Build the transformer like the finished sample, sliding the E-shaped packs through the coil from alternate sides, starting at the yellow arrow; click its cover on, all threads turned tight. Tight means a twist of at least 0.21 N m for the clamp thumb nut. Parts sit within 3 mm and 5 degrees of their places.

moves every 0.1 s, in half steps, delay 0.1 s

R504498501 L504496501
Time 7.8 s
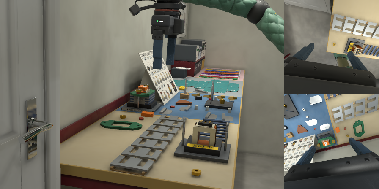C511 R522517666500600500467500405110e640481709 L514529491500600500533500595110e607482405

B500502500
B499506501
L502498500 B497513501
B496519501
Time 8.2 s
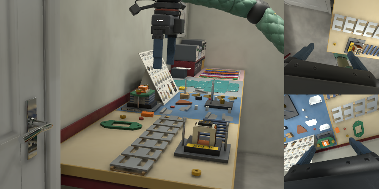C511 R521517664500600500467500405110e640481707 L514529490500600500532500595110e607482404

B494526502
B493532503
B492537503
B491542503
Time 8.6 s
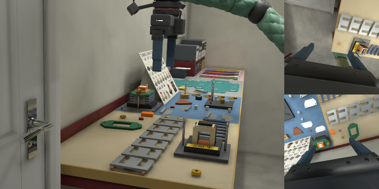C511 R519517651500600500468500405110e638481696 L514529476500600500532500595110e607482392

B490546504
B489551504
B489554504
B488558505
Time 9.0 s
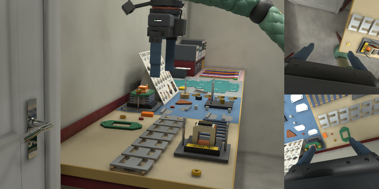C511 R516517628500600500469500405110e634481676 L512529454500600500531500595110e606482372

R502496498 B488558505
B487560505
B486562505
B487562505
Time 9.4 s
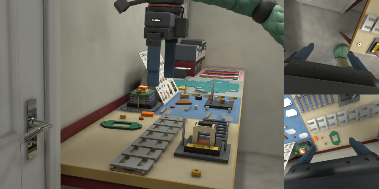C511 R511517600500600500470500404110e629481650 L510529425500600500529500596110e606482345

B488559506
B487558506
B488556505
B489553504
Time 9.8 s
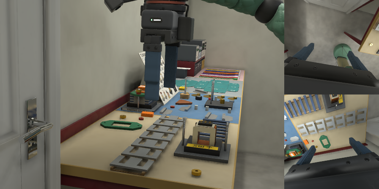C511 R507517571500600500472500404110e624481622 L509529396500600500528500596110e606482318

B489549504
B490545504
B491541503
B493536503
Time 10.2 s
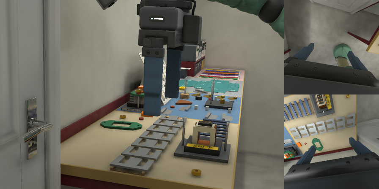C511 R505517548500600500473500404110e621482600 L508529373500600500527500596110e606482295

B494529503
B495522502
B496517501
B498511500
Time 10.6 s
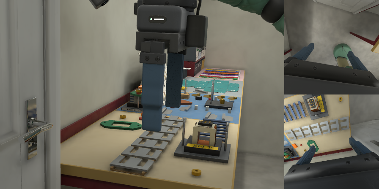C511 R503517535500600500474500403110e619482587 L508529360500600500526500597110e606481282

hold
hold
hold
hold
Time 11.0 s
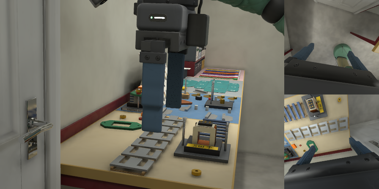C511 R503517533500600500474500404110e619482584 L508529359500600500526500597110e606481279

hold
R503498495500512500500
R501502496500528500500
R499512494500548500500
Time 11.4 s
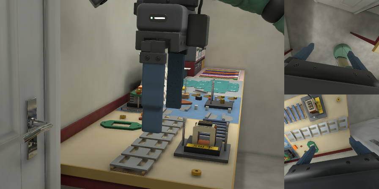C511 R503517532500600500468500405110e619481583 L508529358500600500526500597110e607482278

R498522490500564500495e488488480
R500532486500576500500e490482475
R499536484500584502488e490484477
R499538482500586502500e486486476
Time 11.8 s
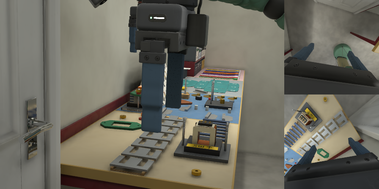C511 R503523530501600500427501432098e619478580 L508529359500600500526500596110e606482278

R497540484500586500492
R497540484500588500500e474510490
R497540484500586500493e473516497
R497542484500588500500e472524501
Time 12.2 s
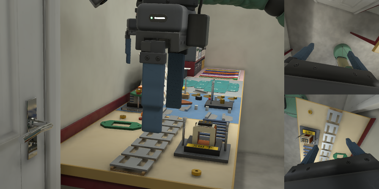C511 R501532526501600501401501489083e618476577 L508529358500600500526500596110e606482279

R497542482500588502493
R499542482500588502500e473520497
R499538482500588500493e472516493
R497542484500588500500e469526499
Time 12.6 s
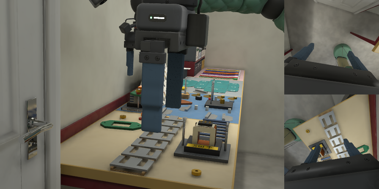C511 R500542522500600501414500552069e615478577 L508529358500600500526500596110e606482279

R497542484500586502492e471520495
R497542484498586500500e472516493
R499540484500588500493e470518493
R497542482500588500500e468522493
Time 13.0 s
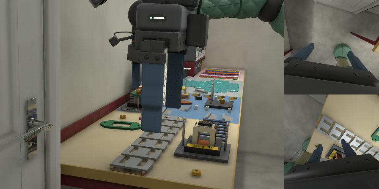C511 R499551518501600500463500593054e612481577 L508529359500600500526500596110e606482279

R497542482500588500500e467526496
R497542482500586500500e469516487
R497542484500586502492e468522493
R499542484500586502500e470520491
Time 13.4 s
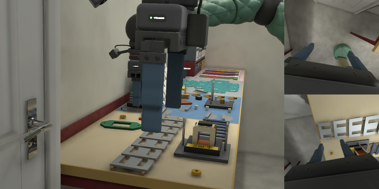C511 R498561514501600500526500597046e608483576 L508529359500600500526500596110e606482279

R497544484500590500500e465532496
R497542482500588500500e465522488
R497544484500586500500e468524489
R499544482500588500500e468524489
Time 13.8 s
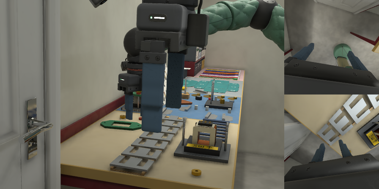C511 R497571510500600500579500561046e603487576 L508529359500600500526500596110e606482278

R497548484500588500500e467522485
R497548484500588500500e465528488
R497552484500584500500e465526486
R498552488500568502500
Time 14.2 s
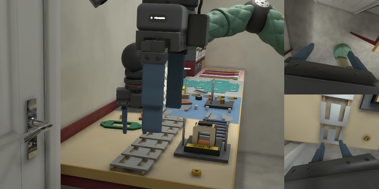C511 R496582506501600500600499501046e599490574 L508529358500600500526500596110e607482279

R500550490500552502500
R503542493500528500500
R502532498500512500500
R502516502
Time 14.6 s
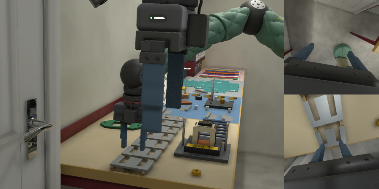C511 R496592504500600500595500470046e595492571 L508529358500600500526500596110e607482278

hold
R503496504
hold
hold
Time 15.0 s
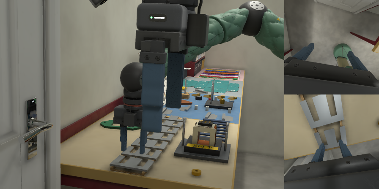C511 R496594504500600500595500469046e594492571 L508529359500600500526500596110e607482279

hold
hold
hold
R504494501
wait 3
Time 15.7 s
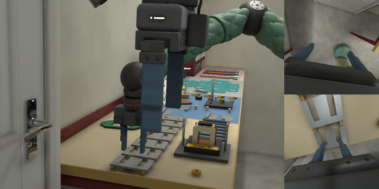C511 R496593505500600500595500469046e595492571 L508529359500600500526500596110e606482279

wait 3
R502508500
R500522500
R500534498498498500500
R500536498
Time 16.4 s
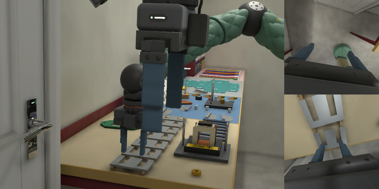C511 R496596504500600500595500469046e594493571 L508529358500600500526500596110e606482279

R500530500
R502522500
R502510500 L504496501
hold
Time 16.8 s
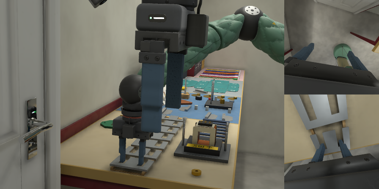C511 R495603504500600500595500470046e591497571 L508529359500600500526500596110e607482279

hold
R502498502500500500460
R502498502500500500460
R502498502500500500460
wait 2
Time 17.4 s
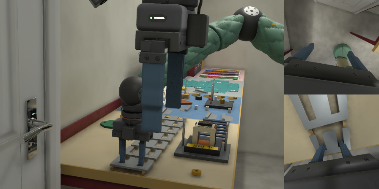C511 R495604504500600500595500470038e591497571 L508529359500600500526500596110e607482279

R502496502500500500490
R502496502500500500490
R502496502500500500490
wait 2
R502484500
R504468501
R515450506
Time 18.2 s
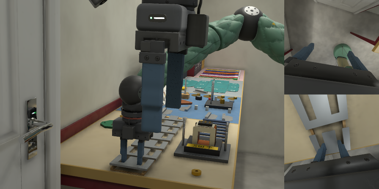C511 R495602504500600500595500470037e591497571 L508529359500600500526500596110e607482279

R532442511
R558442520e543472523
R582448531500498500500e561470536
R602462537e573478548
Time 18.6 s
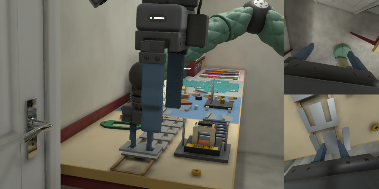C511 R503591507500600500595500470037e599491574 L508529359500600500526500596110e607482278

R615472541500498500500e580484555
R617484541e580492555
R617492543500498498500e583504561
R612504540500496498500e576546578
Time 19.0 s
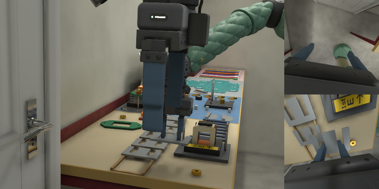C511 R527587516499600500596501471037e618485587 L508529359500600500526500597110e606482278

R604510537e566582590
R582522531e546572569
R559530522
R532530511
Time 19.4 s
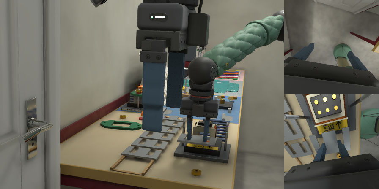C511 R546590523500600499596500473037e635497604 L508528359500600500526500597110e606482279

R515526504
R506514501
hold
hold
